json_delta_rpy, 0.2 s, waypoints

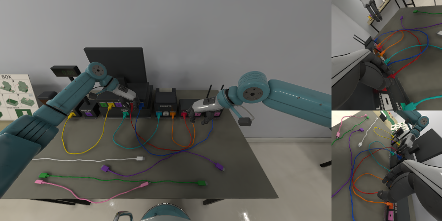R 443 -138 153, 9 -3 -100, 34 94 0, 24, tips 16 27 124, 21 66 126, 4 66 125. L 562 176 111, 4 0 -100, 0 100 0, 6, tips 15 -34 124, 21 -55 126, 4 -56 125. Base. Head 0 46. Camera 147 0 519, 70 0 -72, 0 -100 0

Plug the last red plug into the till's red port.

{"right": {"position": {"x": 0.0, "y": -0.2, "z": -0.3}, "rotation": {"roll": 0.0, "pitch": 0.1, "yaw": 0.1}, "thumb": {"thumb_x": 0.6, "thumb_y": 0.2, "thumb_z": 0.0}, "index": {"index_x": 0.5, "index_y": 0.5, "index_z": 0.0}, "middle": {"middle_x": 1.0, "middle_y": -0.3, "middle_z": 0.8}}, "left": {"position": {"x": 8.0, "y": -2.0, "z": 0.0}, "grip": 0.00, "thumb": {"thumb_x": 2.2, "thumb_y": -19.1, "thumb_z": -6.7}, "index": {"index_x": -0.9, "index_y": 12.6, "index_z": -5.0}, "middle": {"middle_x": 0.4, "middle_y": 6.0, "middle_z": -2.6}}, "base": {"forward": -0.3, "left": -0.1, "turn_left": 0.0}, "head": {"pan": 0.1, "tilt": 0.0}}
